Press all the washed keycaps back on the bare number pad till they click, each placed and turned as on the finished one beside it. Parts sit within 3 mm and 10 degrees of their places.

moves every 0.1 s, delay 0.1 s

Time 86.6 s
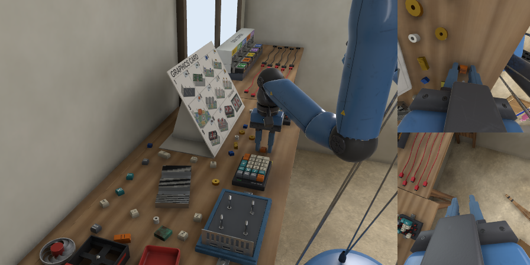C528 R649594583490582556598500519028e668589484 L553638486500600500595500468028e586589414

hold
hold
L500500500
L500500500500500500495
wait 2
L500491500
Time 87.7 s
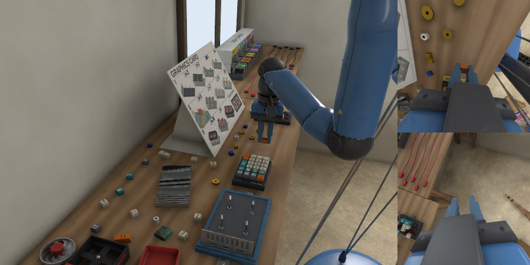C528 R649594583490582556598500519028e668589484 L553627490500600500598500479017e584589419

L505485541505470501500
L506493546504467500500
L506497547501466499500
L506499547498466498500
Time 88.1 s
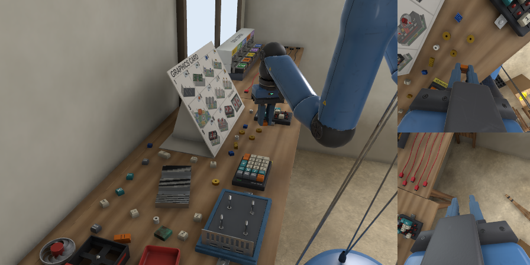C528 R649594583490582556598500519028e668589484 L556623509498600504596501528017e579588434

L506500546497466498500
L506500546498466498500
L506500546500466499500
L506501545500466500500
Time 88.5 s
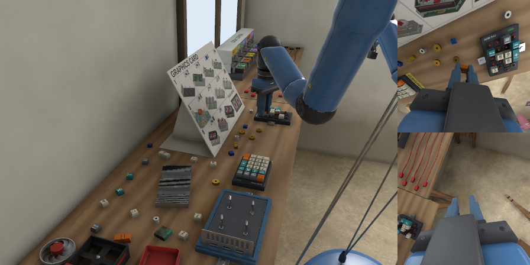C528 R649594583490583556598500519028e668589484 L558623530500600499569500573017e576582454

L505503542501468500500
L504507531501474500500
L502509518501481500500
L501508508501490500500
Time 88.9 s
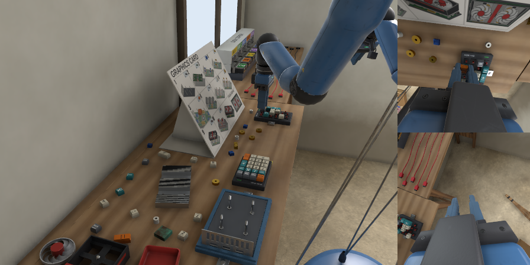C528 R649594583490583556598500519028e668589484 L560626544500600499538501593017e575577465

L500506502
L500504500
L500501499500500500500
hold
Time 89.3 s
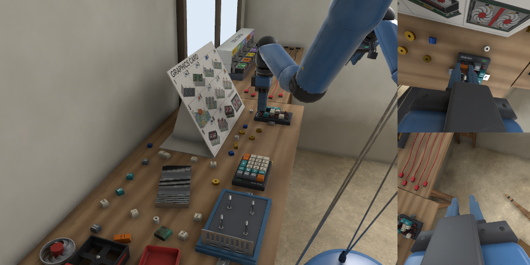C528 R649594583490582556598500519028e668589484 L560628545500600500532500595017e575576467

hold
L500504499
L499508499
L499508499
L500506500
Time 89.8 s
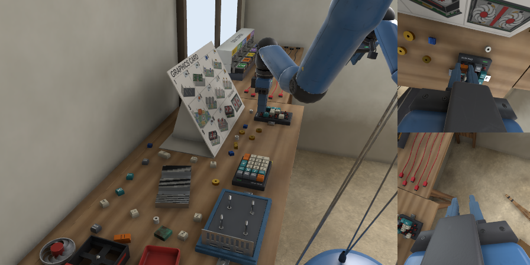C528 R649594583490582556598500519028e668589484 L560630545500600500532500595017e575576466

L500505500
L500504500500500500510
L500502500500500500504
hold
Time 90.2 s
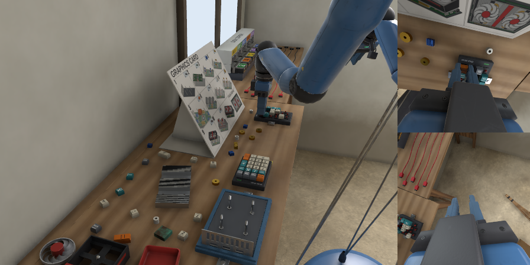C528 R649594583489582556598500519028e668589484 L560632545500600500532500595017e575576466

hold
hold
hold
L500499499
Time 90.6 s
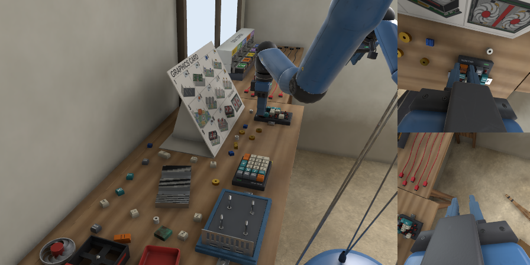C528 R649594583490583555598500519028e668589484 L560632545500600500532500595021e575576466

L500495499
L500491498
L498493493499500501500
L496499489497500501500
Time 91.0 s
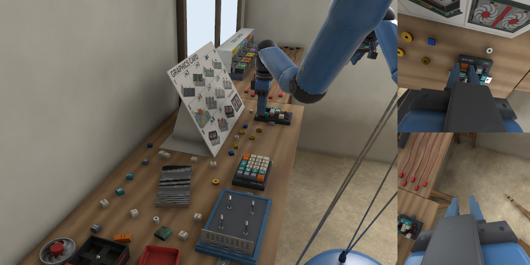C528 R649594583490582556598500519028e668589484 L560630544500600500532500595021e575576466

L496506492
L498512497
L500515499
L500519498
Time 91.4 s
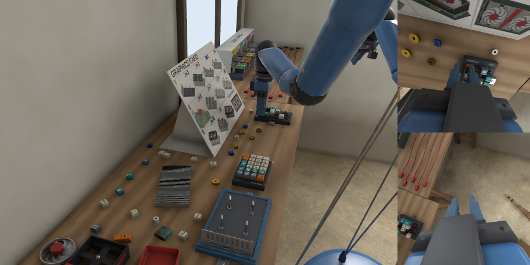C528 R650594583489582556598500519028e668589484 L559631542499600498532502595021e574577465

L500520498
hold
hold
L499502497498499500500
